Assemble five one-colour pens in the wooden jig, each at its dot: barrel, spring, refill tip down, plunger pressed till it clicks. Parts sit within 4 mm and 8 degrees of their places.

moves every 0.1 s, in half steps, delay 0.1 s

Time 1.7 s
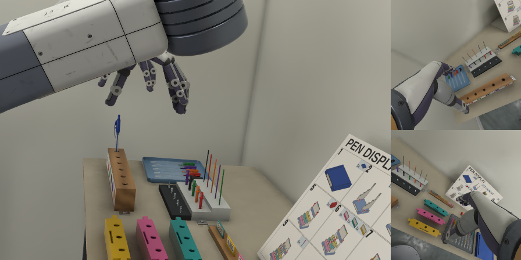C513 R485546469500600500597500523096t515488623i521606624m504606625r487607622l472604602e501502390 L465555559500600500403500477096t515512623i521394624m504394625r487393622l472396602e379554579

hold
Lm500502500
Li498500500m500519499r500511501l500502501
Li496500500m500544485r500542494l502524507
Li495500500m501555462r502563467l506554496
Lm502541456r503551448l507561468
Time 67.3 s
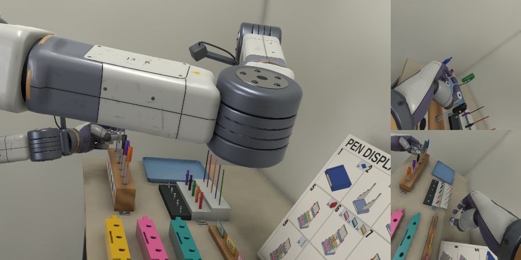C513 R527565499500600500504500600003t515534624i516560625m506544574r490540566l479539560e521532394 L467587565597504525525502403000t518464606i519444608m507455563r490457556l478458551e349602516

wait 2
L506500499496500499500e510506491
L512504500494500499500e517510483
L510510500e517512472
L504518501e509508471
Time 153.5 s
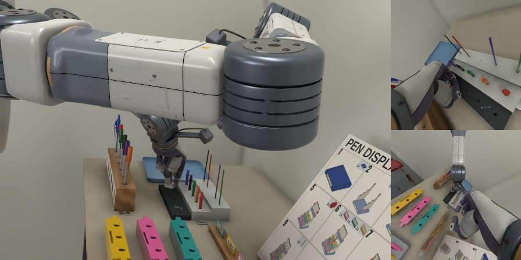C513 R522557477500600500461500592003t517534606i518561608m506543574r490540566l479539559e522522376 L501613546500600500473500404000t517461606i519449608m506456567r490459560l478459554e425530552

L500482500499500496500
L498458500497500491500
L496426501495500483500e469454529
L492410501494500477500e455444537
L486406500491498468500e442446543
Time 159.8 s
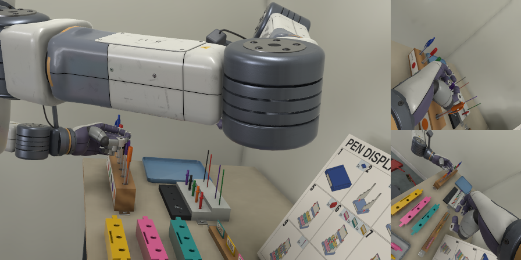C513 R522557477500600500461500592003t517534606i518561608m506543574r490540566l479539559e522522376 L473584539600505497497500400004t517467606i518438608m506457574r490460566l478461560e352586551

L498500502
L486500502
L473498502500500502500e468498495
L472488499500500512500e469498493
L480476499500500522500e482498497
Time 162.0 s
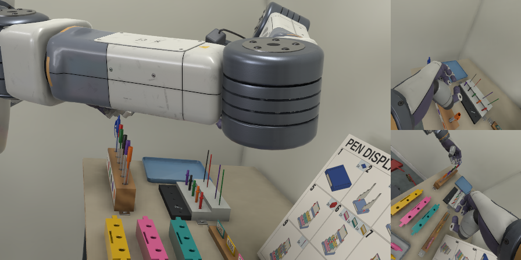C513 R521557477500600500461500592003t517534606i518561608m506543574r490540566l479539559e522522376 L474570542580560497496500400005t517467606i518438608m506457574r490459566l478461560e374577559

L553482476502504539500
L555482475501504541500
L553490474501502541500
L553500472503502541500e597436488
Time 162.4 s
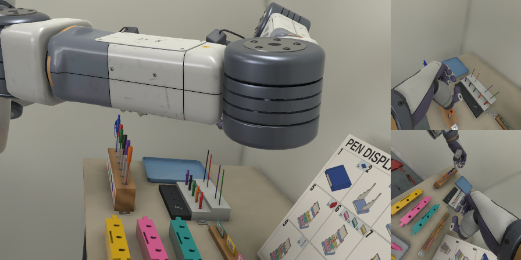C513 R522557477500600500461500592003t517534606i518561608m506543574r490540566l479539559e522522376 L483567538561579496494500400005t518468606i518438608m506457574r490459566l478461560e395570558

L555516475503504541500e584416496
L555526477503504541500e574412494
L555540477503504541500e572422480
L555550475503502541500e570432469
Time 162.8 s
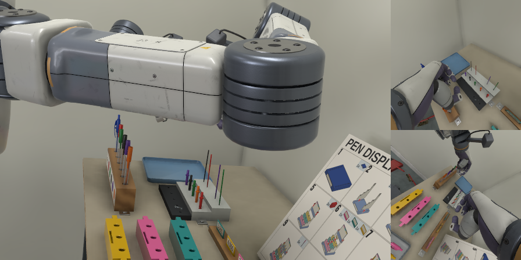C513 R522557477500600500461500592003t517534606i518561608m506543574r490540566l479539559e522522376 L493570533536593497492500400005t518468606i518438608m506457574r490459566l478461560e413556556

L555562475504502539500e568440459
L550568478502502537500e565450450
L539576484501502529500e550466456
L528584488501502518500e535492461
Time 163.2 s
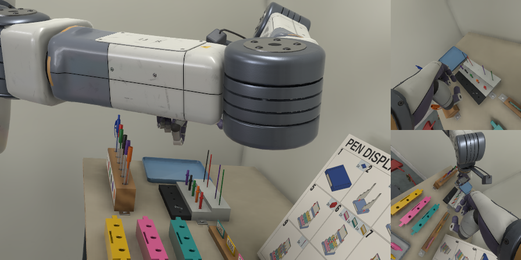C513 R522557477500600500461500592003t517534606i518561608m506543574r490540566l479539559e522521376 L503582528509600499490500400005t518468606i518438608m506457574r490459566l478461560e427543548

L515584494501502508500e516516474
L507578497501500504500
L500564500
L500550500
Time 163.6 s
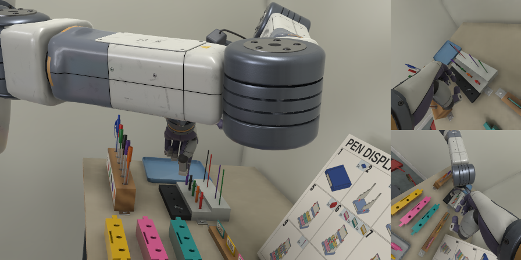C513 R522557477500600500461500592003t517534606i518561608m506543574r490540566l479539559e522522376 L506599526499600500490500401005t518468606i518438608m506457574r490459566l478461560e431545541

L500528500
L500510500
hold
hold
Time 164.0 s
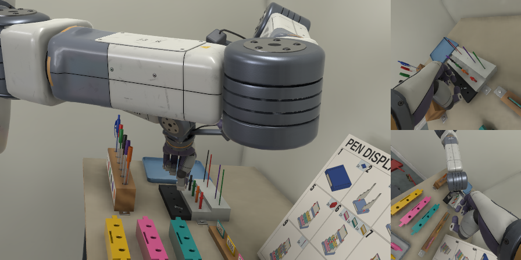C513 R522557477500600500461500592003t517534606i518561608m506543574r490540566l479539559e522522376 L507605526500600500490500401005t518468606i518438608m506457574r490459566l478461560e431548540

hold
L500518500
L500538500
L500552500
L502550500
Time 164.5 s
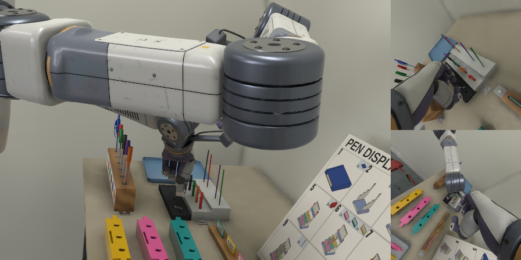C513 R522557477500600500461500592003t517534606i518561608m506543574r490540566l479539559e522522376 L506610526499600500490500401005t518468606i518438608m506457574r490459566l478461560e431550539

L500542500
L500530500
L500516500
L500506500
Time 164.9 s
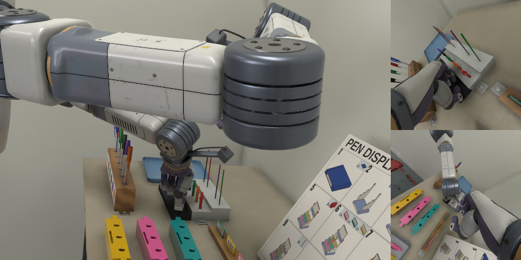C513 R522557477500600500461500592003t517534606i518561608m506543574r490540566l479539559e522522376 L507617526499600500490500401005t518468606i518438608m506457574r490459566l478461560e431555537

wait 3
L500500500
L500502500
hold
L500504500
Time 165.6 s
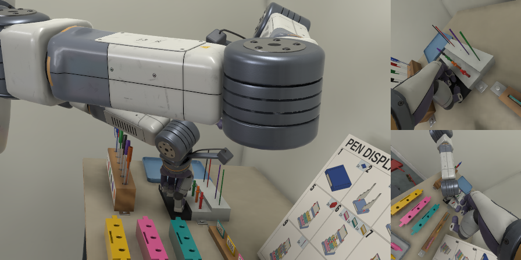C513 R522557477500600500461500592003t517534606i518561608m506543574r490540566l479539559e522522376 L506618526500600500490500401005t518468606i518438608m506457574r490459566l478461560e431555537

hold
hold
L500502500
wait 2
Li500499500
Lt500495500i501505500
hold
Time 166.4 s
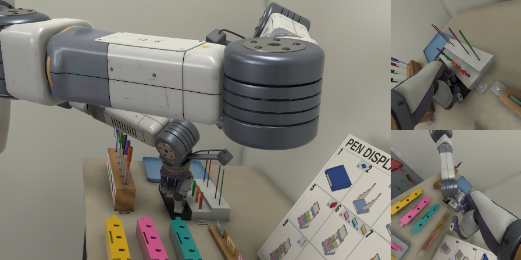C513 R522557477500600500461500592003t517534606i518561608m506543574r490540566l479539559e522522376 L507619526500600500490500401005t518468606i518439608m506457574r490459566l478461560e430555537

hold
Li500505500
Li500505500
Lt499499500i500505500
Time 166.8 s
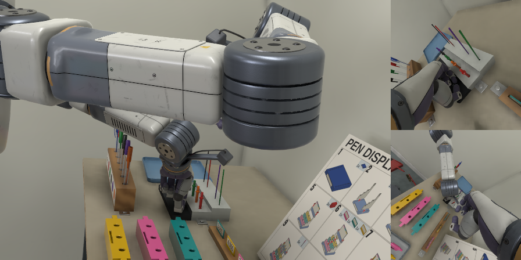C513 R522557477500600500461500592003t517534606i518561608m506543574r490540566l479539559e522522376 L506619526500600500490500401000t518463606i519444608m506457574r490459566l478461560e430555537

Lt500498500
Lt500496500
Lt500499499i500501499r500500499
Lt500499498i500503498m500500497r500500497l501500498
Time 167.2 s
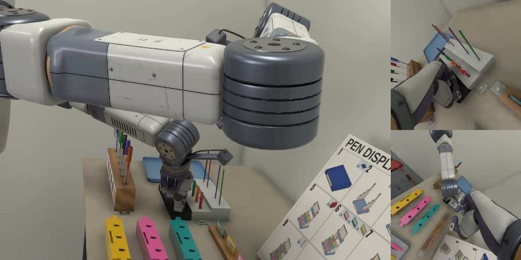C513 R522557477500600500461500592003t517534606i518561608m506543574r490540566l479539559e522522376 L506619526500600500490500401000t518461607i519448608m506457574r490459566l478461560e430555537

Li501503498
Lt501497499i501504499m500500497r500500497l501500497
L500502500m500500497r500500497
Li500502499m500500497l500500497
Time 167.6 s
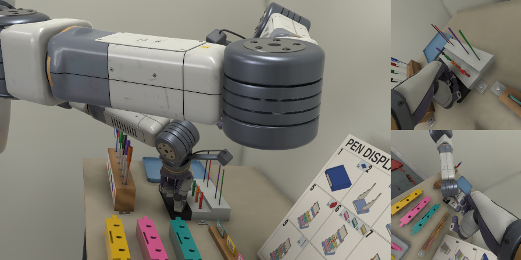C513 R522557477500600500461500592003t517534606i518561608m506543574r490540566l479539559e522522376 L506619526500600500490500401000t517462606i520449607m506457571r490460563l479461557e430555537

Lm500500497r500500497
hold
Lm500499498r500499498l500499499
L500502500
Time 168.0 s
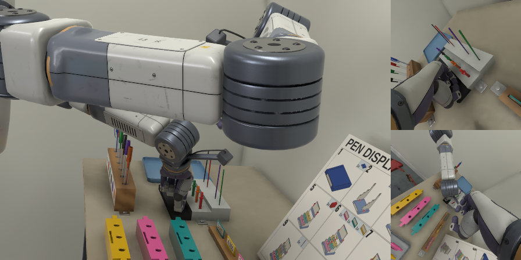C513 R522557477500600500461500592003t517534606i518561608m506543574r490540566l479539559e522522376 L507619526500600500490500401000t518462606i519449608m507457568r490460560l479461555e430555537

hold
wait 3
L500496500
L500490500
L500486500
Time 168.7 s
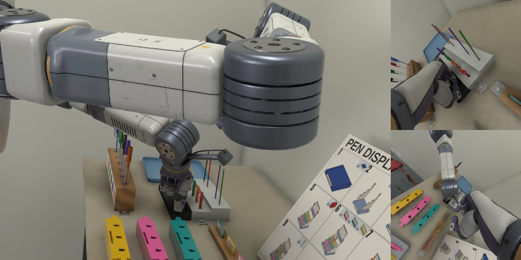C513 R522557477500600500461500592003t517534606i518561608m506543574r490540566l479539559e522522376 L506619526500600500490500401000t518461606i519448608m507456567r490459559l478460554e430555537

L500484500
L500484502
L500484502
L500486500
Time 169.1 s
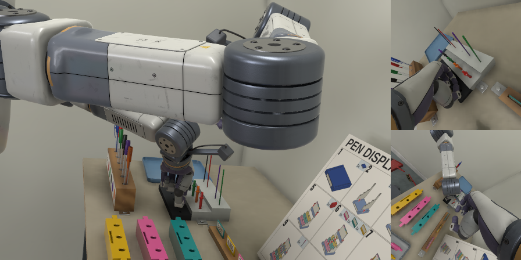C513 R522557477500600500461500592003t517534606i518561608m506543574r490540566l479539559e522522376 L506616526500600500490500401000t518461606i519448608m507456567r490459559l478460554e430554538

L500486500
hold
hold
hold
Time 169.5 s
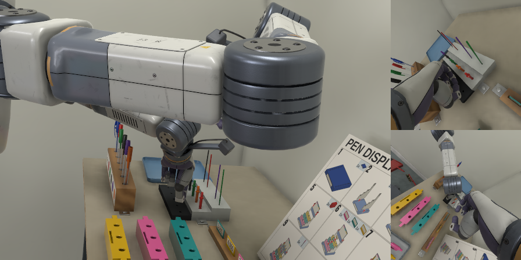C513 R522557477500600500461500592003t517534606i518561608m506543574r490540566l479539559e522522376 L506613526500600500490500401000t518461606i519448608m507456567r490459559l478460554e430553538

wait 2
L500480500499502496500
L498458500498502489500
L495428503497500481500
L489410506498498475500e474466548
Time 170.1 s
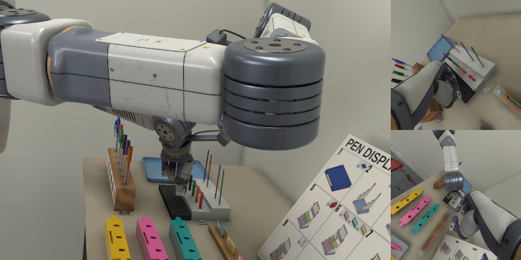C513 R522557477500600500461500592003t517534606i518561608m506543574r490540566l479539559e522522376 L506608526504600499489500401000t518461606i519448608m507456567r490459559l478460554e429552541

L481404515497496467500e460466560
L472416524496496463500
L462438532496494461500
L457458538496494461500
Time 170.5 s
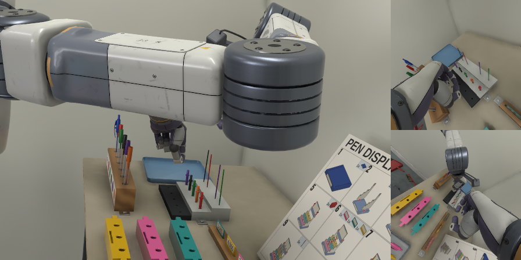C513 R522557477500600500461499592003t517534606i518561608m506543574r490540566l479539559e522522376 L503590530527596498491500400000t518461606i519448608m507456567r490459559l478460554e422547552

L453470539496494463500
L453474541496492461500e419512547
L453474541498492461500e418510543
L455476541498492461500e417512537
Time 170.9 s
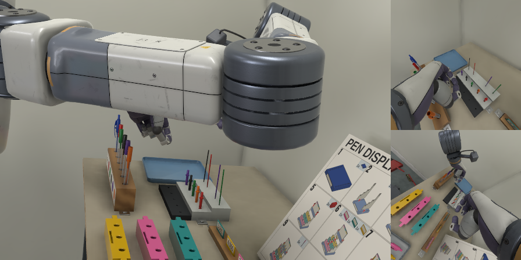C513 R522557477500600500461499592003t517534606i518561608m506543574r490540566l479539559e522522376 L495583537552585498497500400000t518461606i519448608m507456567r490459559l478460554e406549563

L455476541500492462500e416516531
L455476541501492460500e415514526
L455476539501494460500
L455478539500492462500
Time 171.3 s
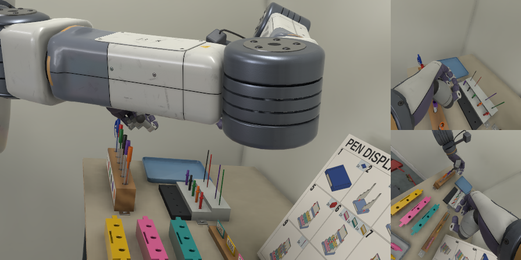C513 R522557477500600500461499592003t517534606i518561608m506543574r490540566l479539559e522522376 L487578545571570501501500400000t518461606i519448608m507456567r490459559l478460554e389551569

L455482539500492462500e413540502
L457488538503492460500e411560487
L459498538503492460500e407572476
L460506536503492460500e411574465
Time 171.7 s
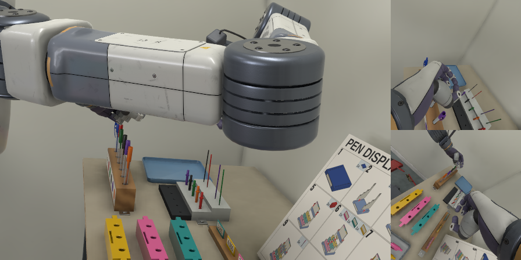C513 R522557477500600500461499592003t517534606i518561608m506543574r490540566l479539559e522522376 L478573554589546506507500400000t518461606i519448608m507456567r490459559l478460554e371558570

L462514536505492460500e414572457
L462518536505492460500e421568450
L464520535504492462500e431558450
L466522531506492464500e443550452
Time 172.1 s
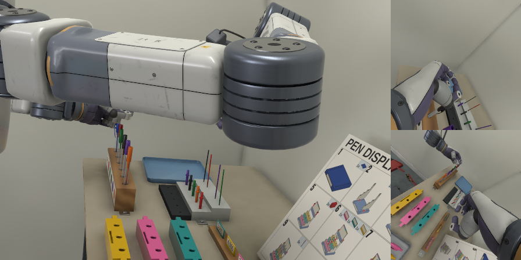C513 R522557477500600500461500592003t517534606i518561608m506543574r490540566l479539559e522522376 L472574560597523511511499401000t518461606i519448608m507456567r490459559l478460554e354572563

L478526521504494476500e462540457
L488532510502496486500e476540460
L497522504e490530472
hold
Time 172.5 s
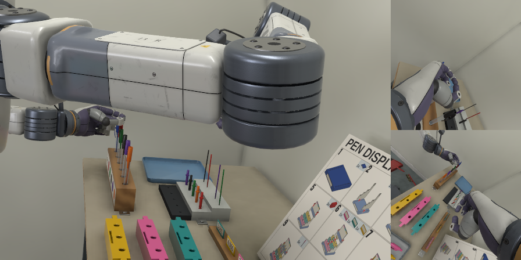C513 R522557477500600500461500592003t517534606i518561608m506543574r490540566l479539559e522521376 L467579565599505515515500401000t518461606i519448608m507456567r490459559l478460554e346581554

hold
L500500500
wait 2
L498506498
L499512496e494510487
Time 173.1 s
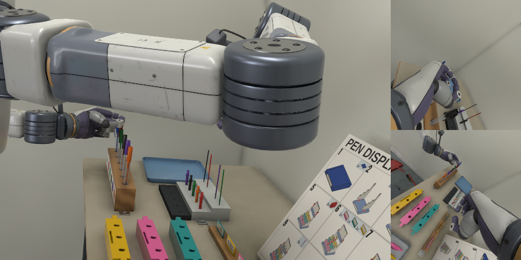C513 R522557477500600500461500592003t517534606i518561608m506543574r490540566l479539559e522522376 L467580565599505515515500401000t518461606i519448608m507456567r490459559l478460554e345583552

L499514496500502500500e493514483
L498512498e492514485
L498512502e494510489
L500510502e498508489
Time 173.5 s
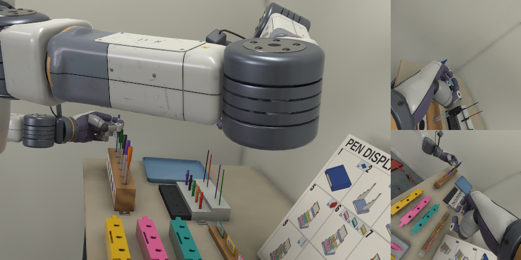C513 R522557477500600500461500592003t517534606i518561608m506543574r490540566l479539559e522522376 L466582564599505515515500401000t518461606i519448608m507456567r490459559l478460554e344585550

hold
L500504500
hold
hold
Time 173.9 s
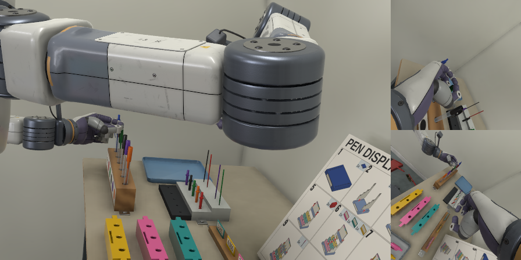C513 R522557477500600500461500592003t517534606i518561608m506543574r490540566l479539559e522522376 L466583564599505515515500401000t518461606i519448608m507456567r490459559l478460554e344586548

hold
Lt500498499i500501500
Lt500501500i500501500
Lt500502500i500498500
Lt500505500i499496499
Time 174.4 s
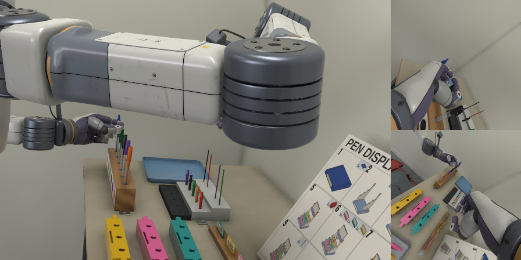C513 R522557477500600500461500592003t517534606i518561608m506543574r490540566l479539559e522522376 L466583564599505515515500401000t517462606i519448608m507456567r490459559l478460554e344586548

Lt500507501i499490500m500500502r500500502l500500501
Lt500503500i499492500l500501503
Lt500501500m500500502l500501504
Li500499500m500500502r500500502l501501504
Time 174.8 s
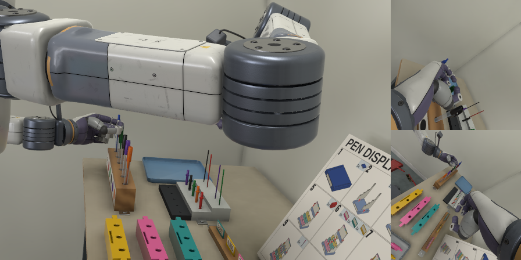C513 R522557477500600500461500592003t517534606i518561608m506543574r490540566l479539559e522522376 L466583564599505515515500401005t517467607i518439608m507456568r490459561l478461556e344586548

Lm500500502r500500502l501500502
Lm500500502r500500502l501500502
Lm500500502r500500502
Lm500500502r500500502l500500501
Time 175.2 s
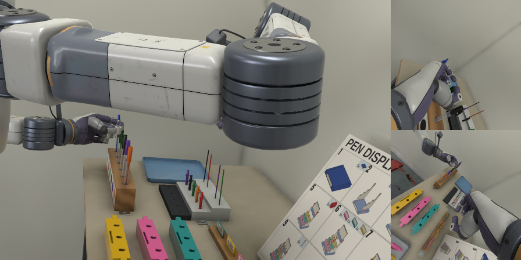C513 R522557477500600500461500592003t517534606i518561608m506543574r490540566l479539559e522522376 L466583565599505515515500401005t517467607i518439608m507456570r490459563l479461559e344586548

Lm500500502
Lm500500502r500501501
Lr500501501
Lm500500502
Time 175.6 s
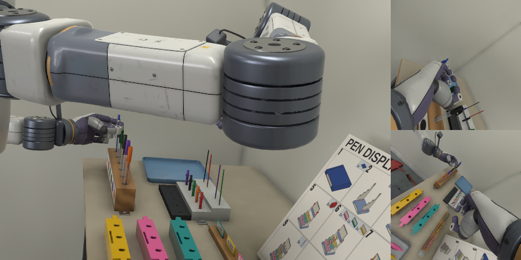C513 R522557477500600500461500592003t517534606i518561608m506543574r490540566l479539559e522522376 L466583565599505515515500401005t517467607i518439608m507456573r490459565l479461560e344586548

Lr500500501
hold
L498500500
L486498498t500499500i500501500
L472496497e471496491
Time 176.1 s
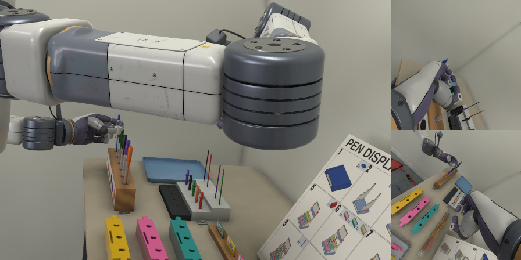C513 R522557477500600500461500592003t517534606i518561608m506543574r490540566l479539559e522522376 L466583564599505515515500401005t517467607i518439608m507456574r490460566l479461560e344586548

L460502499e457500479
L455510501e449508465
L455520505e445516452
L456526507500502500500e447520443
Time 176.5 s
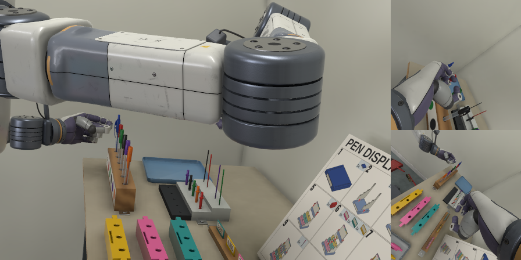C513 R522557477500600500461500592003t517534606i518561608m506543574r490540566l479539559e522521376 L458584564599505514514500401003t517466606i518440608m507456574r490460566l479461560e336586545

L454532511500504500500e443516438
R499500504 L455530513500508502500e444506444
R498504522500506500500 L465520516499514506500e451490467
R499510544500512500500 L477510516499520508500e460476495
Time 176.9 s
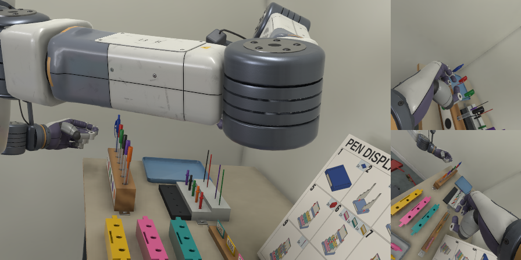C513 R521557477500600501461499592003t517534606i518561608m506543574r490540566l479539559e522522376 L449590566599506510510500401003t517466606i518440608m507456574r490460566l479461560e325589533

R502516575498522500500 L485504518501522508500e467468513
R502522600498528502500 L489502518500524510500e472464520
R499524613500532502500 L489502516500524510500e476462522
R498524619502534500500 L489500516500524510500e478462525
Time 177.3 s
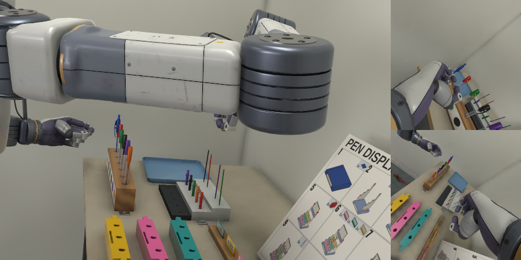C513 R522561493499600499476500597003t517534606i518561608m506543574r490540566l479539559e527520387 L446591569599513495495500400003t517466606i518440608m507456574r490460566l479461560e318583534

R499524617502536500500 L489502516503524509500e482462525
R499524617500536500500 L491500519503526509500e485458530
R499526617500534502500 L490500521502526511500e488454535
R498526619502534500500 L488498522502524511500
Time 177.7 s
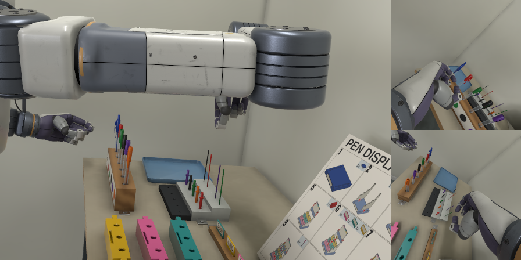C513 R521565516498600499500501600003t517534606i518561608m506543574r490540566l479539559e531518408 L444592572596519478477500403003t517466606i518440608m507456574r490460566l479461560e314576539

R499528617502536500500 L488496526503524509500
R499526615502534500500 L487496528503524509500
R500536608500530500500 L487496530505524509500
R502552598500526500500e475518601 L485496530505524509500
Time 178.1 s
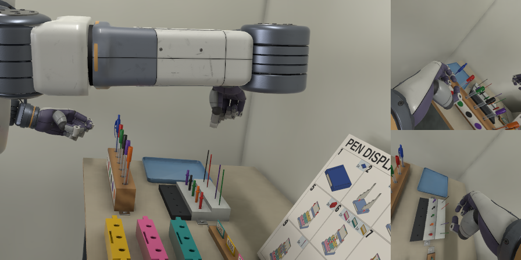C513 R521571540496600500523500597003t517534606i518561608m506543574r490540566l479539559e530518431 L442591576589526463461500408003t517466606i518440608m507456574r490460566l479461560e313565547

R506570574502516500500e477526575 L487496530505524509500e509436542
R508580550502508498500 L487494530505524509500
R508572526 L488494526505520507500
R504554513 L491496517503516507500
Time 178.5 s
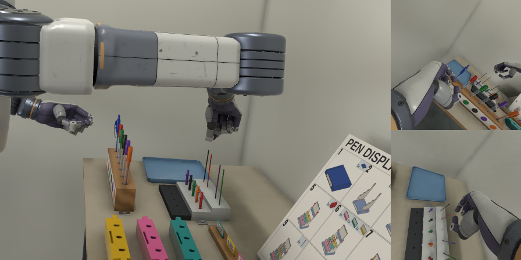C513 R522585553497600501532500595003t517534606i518561608m506543574r490540566l479539559e526523447 L439591582580532450447500415003t517466606i518440608m507456574r490460566l479461560e315553555

R503528505 L494498509
hold
hold
hold
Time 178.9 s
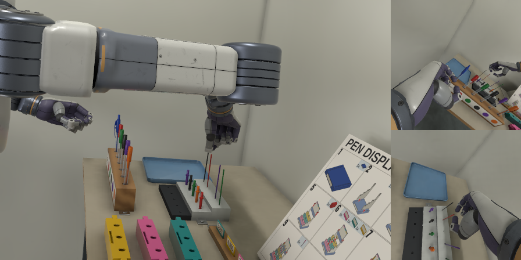C513 R522590554497600501532500595003t517534606i518561608m506543574r490540566l479539559e525527449 L437590584577534446443500418003t517466606i518440608m507456574r490460566l479461560e316550557

hold
R501506506498500500500
R502514511496500499500
R501518508496500499500
R502516502
